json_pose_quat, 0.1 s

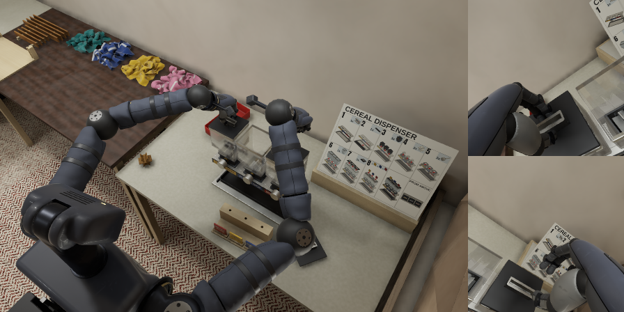R 692 -155 476, 4 2 -100, 100 -6 4, 34, tips 15 22 124, 23 71 125, 6 71 125, -10 40 66, -21 39 59. L 709 96 387, 5 -2 -100, -100 3 -5, 12, tips 14 -30 124, 24 -57 125, 5 -57 125, -10 -43 56, -22 -42 51. Base. Camera -22 -472 1337, 50 38 -78, 56 -83 -5
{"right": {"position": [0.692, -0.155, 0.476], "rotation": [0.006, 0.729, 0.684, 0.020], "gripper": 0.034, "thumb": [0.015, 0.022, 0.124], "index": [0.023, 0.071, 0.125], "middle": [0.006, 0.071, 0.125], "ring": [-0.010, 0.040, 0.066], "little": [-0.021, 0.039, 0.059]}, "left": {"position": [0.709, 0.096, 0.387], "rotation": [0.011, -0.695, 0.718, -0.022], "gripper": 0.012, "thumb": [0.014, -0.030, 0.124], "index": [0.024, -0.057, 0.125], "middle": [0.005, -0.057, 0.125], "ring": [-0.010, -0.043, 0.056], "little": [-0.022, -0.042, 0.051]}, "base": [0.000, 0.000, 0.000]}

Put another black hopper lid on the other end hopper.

{"right": {"position": [0.696, -0.155, 0.474], "rotation": [0.005, 0.729, 0.684, 0.018], "thumb": [0.015, 0.023, 0.124], "index": [0.024, 0.071, 0.125], "ring": [-0.010, 0.040, 0.067]}, "left": {"position": [0.712, 0.097, 0.386], "gripper": 0.000, "thumb": [0.017, -0.052, 0.116], "index": [0.022, -0.045, 0.120], "middle": [0.005, -0.046, 0.119], "ring": [-0.011, -0.042, 0.056], "little": [-0.021, -0.041, 0.052]}}
